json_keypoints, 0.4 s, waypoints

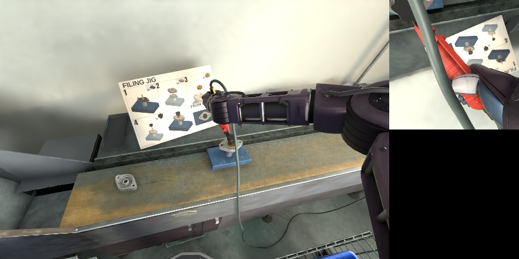R 622 124 257, 100 -8 -3, 4 74 -67, 0, tips 46 49 81, 20 41 96, 6 20 70, -5 22 72, -16 22 69. Base. Head 22 45. Camera 129 29 578, 65 26 -71, 37 -93 0
{"arm": {"points": [502.6, 133.7, 260.4, 621.6, 116.2, 263.3, 622.5, 130.9, 249.8], "thumb": [46.1, 49.4, 81.3], "index": [20.5, 41.3, 96.4], "middle": [5.6, 20.4, 70.3], "ring": [-5.1, 21.7, 72.4], "little": [-16.0, 22.3, 68.9]}, "base": [0.0, 0.0, 0.000], "head": [0.376, 0.787]}

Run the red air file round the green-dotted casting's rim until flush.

{"arm": {"points": [505.5, 135.9, 266.5, 623.1, 110.1, 264.4, 624.4, 124.8, 250.9], "thumb": [39.3, 64.0, 69.0], "index": [17.8, 35.7, 93.6], "middle": [5.6, 20.6, 64.7], "ring": [-4.6, 20.7, 69.8], "little": [-13.8, 19.3, 61.5]}, "base": [0.2, 0.0, 0.000], "head": [0.375, 0.787]}
